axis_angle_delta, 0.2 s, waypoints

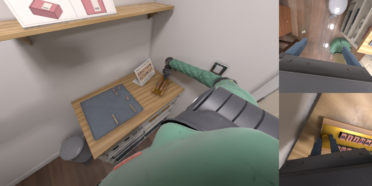R 602 -816 47, 0 0 -100, -76 65 0, 24. L 522 505 285, 0 0 -100, 0 -100 0, 110. Base. Head -38 49. Camera 119 -50 782, 51 -40 -76, -62 -78 0

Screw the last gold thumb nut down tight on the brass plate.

right position: 0.1 0.1 0.0; rotation: 0.53 -0.57 -0.62 0.2; gripper: 1.8
left position: 0.0 0.0 0.0; rotation: 0.56 0.77 0.29 0.1
base: 0.0 0.0 0.0
head: 0.1 0.0
